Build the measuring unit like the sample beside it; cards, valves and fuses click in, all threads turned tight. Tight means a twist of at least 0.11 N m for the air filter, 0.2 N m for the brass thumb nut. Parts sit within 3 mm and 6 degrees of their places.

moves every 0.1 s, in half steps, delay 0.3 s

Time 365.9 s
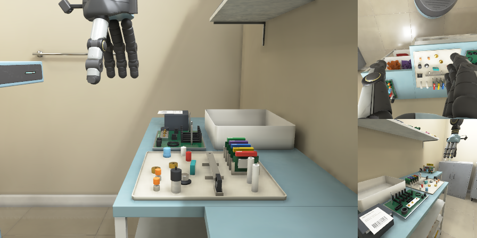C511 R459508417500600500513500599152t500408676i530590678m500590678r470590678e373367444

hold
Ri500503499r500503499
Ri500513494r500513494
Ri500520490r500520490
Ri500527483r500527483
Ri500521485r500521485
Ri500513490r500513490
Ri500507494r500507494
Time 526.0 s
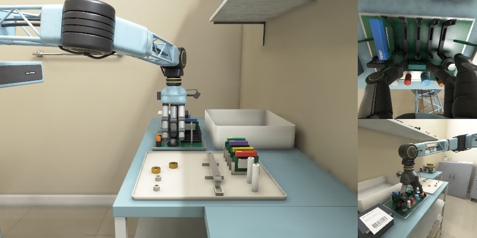C511 R494570535501600498498498400052t500461676i530603673m500536678r470600674e445483433

R502464498i500513490r500509493
R504458491500504500500i500513489r500509492
R511458477500510502500e492484483
R525458455500522502500i500505496r500505496e488488474
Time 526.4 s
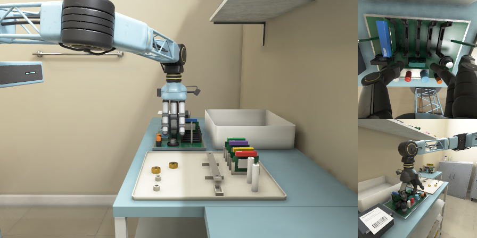C511 R495565535501600498498498400067t500454676i530613667m500544678r470617663e445480433

R535462437500532500500i500505496r500504496
R544468422500540500500i500505496r500502498
R550474413500544500500
R553478408500546500500e477490462
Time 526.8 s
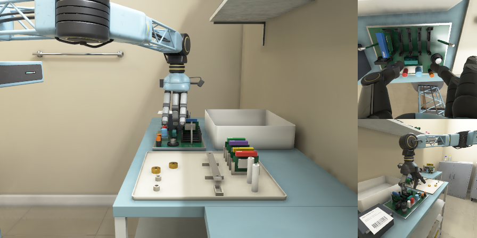C511 R498557528500600498487498401067t500453676i530621660m500544678r470623659e443477430

R554482405498546500500e478494466
R552486406498546500500e481494471
R553488408500548500500e482492473
R554492405500548500500e484498477
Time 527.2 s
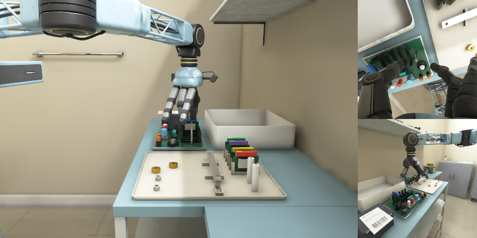C511 R510551506499600498451498413067t500453676i530625657m500544678r470624657e437473419

R554496405500548500500e485500479
R554496405498546500500e486498483
R552498404498546498500e491502488
R552500406498548498500
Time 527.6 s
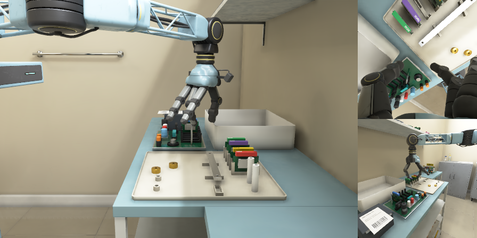C511 R520549489498600499426498432067t500453676i530625657m500544678r470624657e434473415

R553502408498548498500
R552504412500544498500
R549508417500542498500
R541512427498536498500
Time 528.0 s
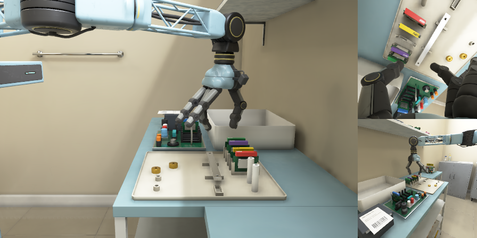C511 R533549465497600499406497467067t500453676i530625657m500544678r470624657e433473413

R536514441498530498500
R527520455498522498500
R517522467500516498500
R509516484500508498500
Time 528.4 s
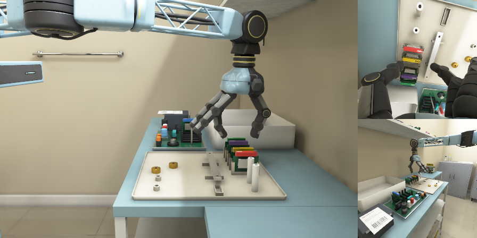C511 R542551449497600500400497494067t500453676i530625657m500544678r470624657e434475415

hold
R500500502498500500500
hold
hold
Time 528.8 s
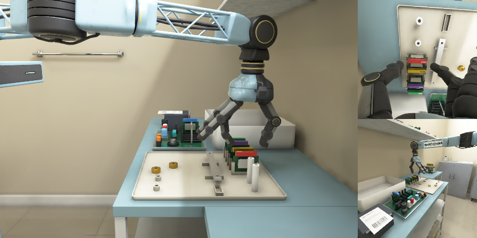C511 R544555445498600500400498501067t500453676i530625657m500544678r470624657e435477416

hold
hold
R498520500
R498538502
R498540502
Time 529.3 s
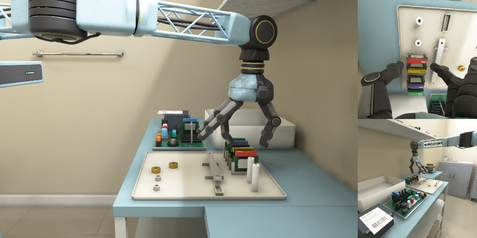C511 R544555445498600499400498501067t500453676i530625657m500544678r470624657e435476416

R500524500e500522500
R500510500
R500504500
hold
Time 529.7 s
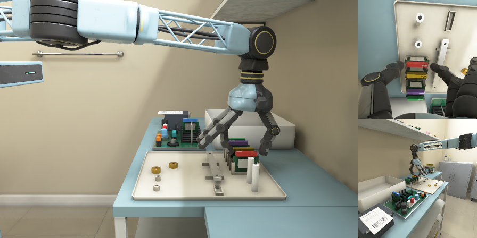C511 R544562445498600499400498501067t500453676i530625657m500544678r470624657e435481416

hold
Rt500502500m500498500
Rt500505500m500495500
hold
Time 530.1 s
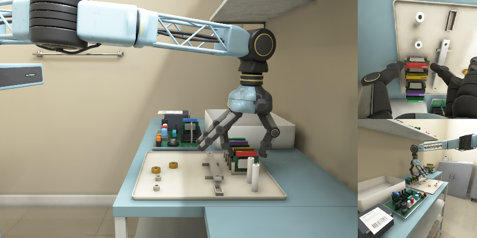C511 R544562445498600499400498501067t500453676i530625657m500544678r470624657e435481416

Rt500505500m500495500
Rt500501500m500495500
Rt500503499i500499501m500495499
R500498500t500505499i500496503m500492499r500496503
R500484500t500507499i500495504r500494505
R500470500i500494505m500493499r500493506
R500462500t500507499i500494505m500492498r500494505
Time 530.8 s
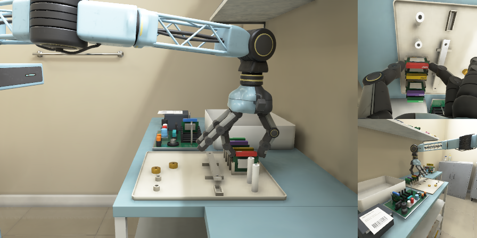C511 R544562445498600499400498501058t500457676i530625657m500539678r470624657e435481416

R498462500t500507499i500493505m500490498r500494504
R498462500t500508499i500494504m500488498r500495503
R495460505t500509498i500494504m500487497r500495503
R484458520t500510498i500495503m500486497r500496503
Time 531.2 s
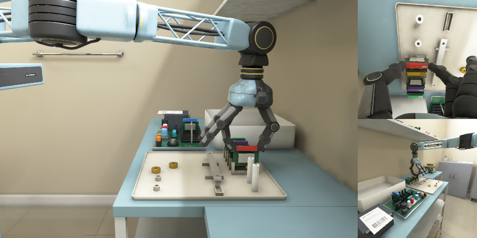C511 R544556445498600499400498501054t500459676i530617663m500537678r470616664e435477416

R472460539t500511498i500495503m500485497r500495503
R458462559t500511498i500496503m500483496r500495503
R449464573t500512498i500496503m500482496r500495503
R444470585t500513497i500496503m500481495r500496503e489484488
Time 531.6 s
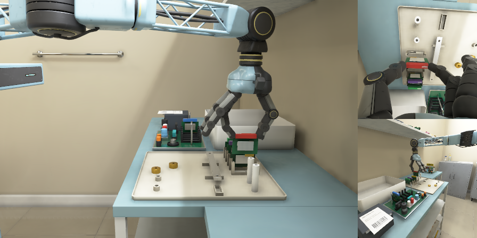C511 R542547448498600499400498501053t500460676i530609668m500537678r470610668e433472414

R443478591i500496502m500479495r500496503e495488495
R446482595t500514497i500497502m500478494r500496502e500490502
R450484596t500515497i500496502m500477494r500496502
R454488597t500516496i500496502m500476493r500496502
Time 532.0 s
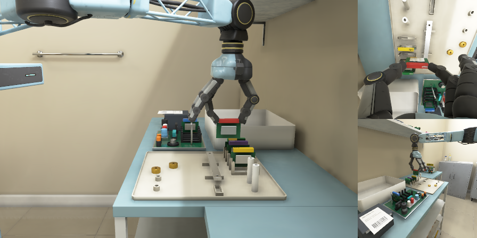C511 R533541462498600499400498502053t500461676i530605671m500537678r470605671e431468411

R458492596m500475493r500496502
R463494597i500496502r500496502e521498530
R467494598e525500535
R471496597i500496502r500497501e525498539
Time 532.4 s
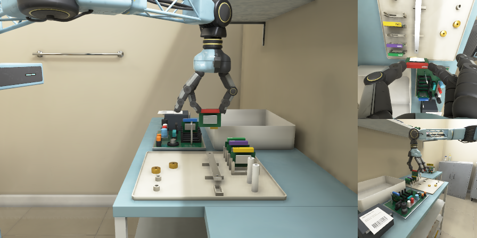C511 R521538485498600499400498502052t500461676i530600674m500536678r470600674e433464414

R475498596e529498547
R479502595e530504549
R483506594
R487510595500500500500
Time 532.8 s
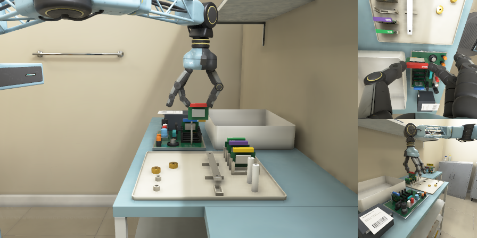C511 R515537503498600499400498502052t500461676i530597676m500536678r470596676e437464420

R493512594
R496518589e531516565
R497526577
R500538553
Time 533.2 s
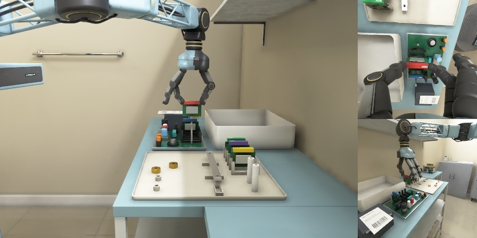C511 R511538527498600499400498502052t500461676i530595676m500536678r470595676e445464436

R501546533
R501548514
R501540504
R500522498
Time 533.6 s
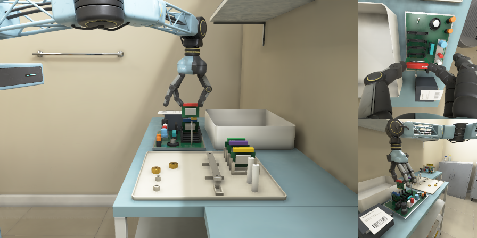C511 R511544540498600499400498502052t500461676i530595676m500536678r470595676e449467445

hold
hold
R498500500
hold
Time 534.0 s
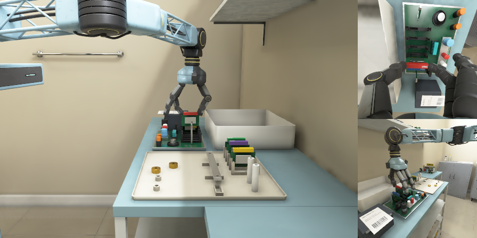C511 R511552542498600499400498502052t500461676i530595676m500536678r470595676e450472446

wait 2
R500500498
R500502498498500500500
R500506500
R500510502
R500516500
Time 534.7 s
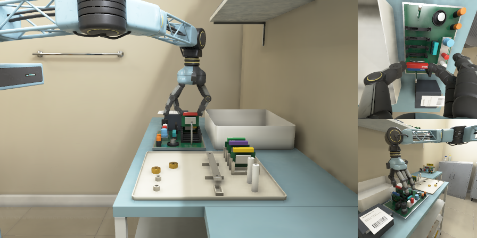C511 R510552542498600499400498502052t500461676i530595676m500536678r470595676e450472446

R500522498e499518496
R500526500
R500526500
R500518500
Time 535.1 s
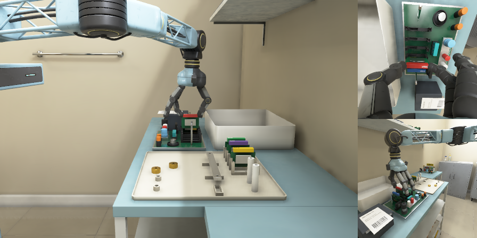C511 R511554542498600498400498502052t500461676i530595676m500536678r470595676e450472447

R500508500
R500502500
hold
hold
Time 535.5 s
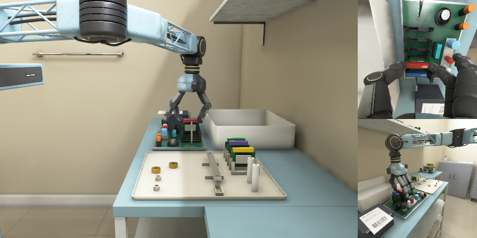C511 R511560542498600498400498502052t500461676i530595676m500536678r470595676e451476447

R498508498t500525493i500501499m500462486r500502499
R498514498t500532489m500452479
R498520500t500533489m500451478r500501500
R500526500i500499500r500499501
R500526498500500500500m500451479
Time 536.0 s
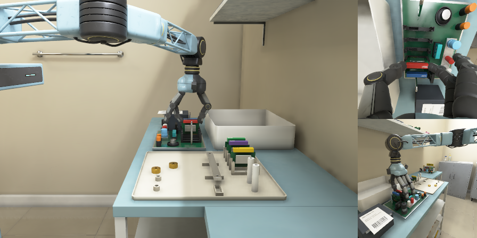C511 R511560542498600498400498502051t500461675i530595676m500536678r470595676e451476447

hold
R500514498
R500506498
R498500498500500500500
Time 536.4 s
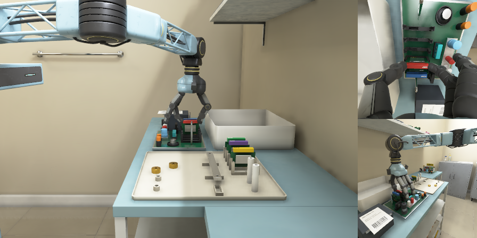C511 R511560542498600499400498502051t500462675i530595676m500536677r470595676e451476447

R498496498
R498494500
hold
hold
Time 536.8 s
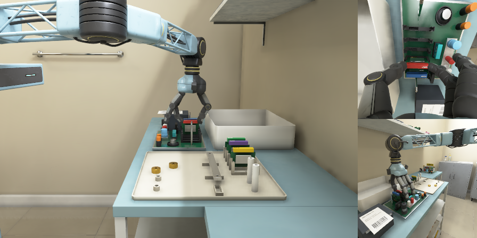C511 R511560542498600499400498502051t500462675i530595676m500536677r470595676e450476447

R500496500500498500500t500517496m500474493
R500498500500496500500t500501500m500499500
Rt500499500m500501500
hold
Rt500500499
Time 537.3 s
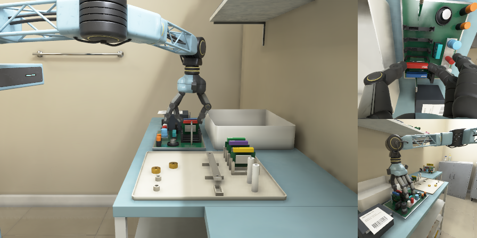C511 R511560542498600499400498501051t500462675i530595676m500536678r470595676e450476447

Rt500499500i500502499m500500499r500502499
R500500500500502500500t500496500i500504498m500504500r500504498
R500496500500504500500t500493500i500516492m500507500r500516491
R500492500i500520489r500519489
R500486500t500497500i500516490m500503500r500518488
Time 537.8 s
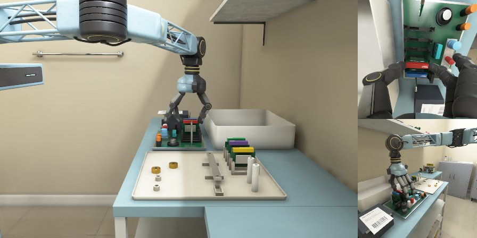C511 R511560542498600499400498501058t500458675i530596675m500539678r470597676e450476447

R500476498i500514490r500514490e500496498
R499464496i500510492r500510492
R507460486
R517462474i500503497r500502498
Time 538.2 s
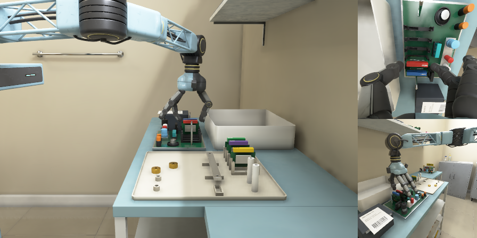C511 R511558542498600499400498502068t500453675i530615664m500545678r470616664e450475447

R530470450r500503497
R537476430
R546484415
R553490408r500504496e483504461
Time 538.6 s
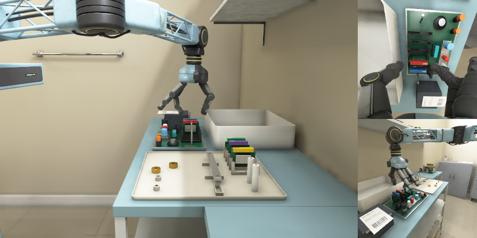C511 R513550538498600499400498502068t500453675i530624658m500545678r470622660e450471445

R554494405
R554498404500500500500
R554502404
R554508405
